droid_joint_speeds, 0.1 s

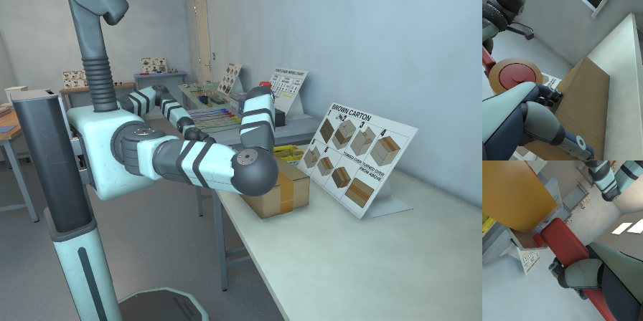R joints 86 75 122 125 31 -1 -163, 523 -180 1105, 98 14 -13, -15 99 -4, 0, tips 31 51 87, 16 27 65, 5 26 63, -7 22 60. L joints 101 27 61 125 -3 24 -85, 393 -110 868, 18 -48 -86, -30 80 -51, 81, tips 13 10 103, 18 -89 104, 3 -91 105, -11 -90 102. Torso joints 621. Base. Camera -140 -867 1282, 56 74 -38, 78 -62 -5

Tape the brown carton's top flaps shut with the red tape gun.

[0.77, -1.00, -0.06, -0.42, 1.19, 0.22, 0.21, 1.00, 0.000, 0.000, 0.000, 0.000, 0.000, 0.000, 0.000, 0.000, 0.000, 0.000, 0.000, 0.000, -0.01, 0.00, 0.00, 0.01, -0.01, 0.01, -0.01, 0.00, 0.000, 0.000, 0.000, 0.000, 0.000, 0.000, 0.000, 0.000, 0.000, 0.000, 0.000, 0.000, 0.003, 0.000, 0.000, 0.00]
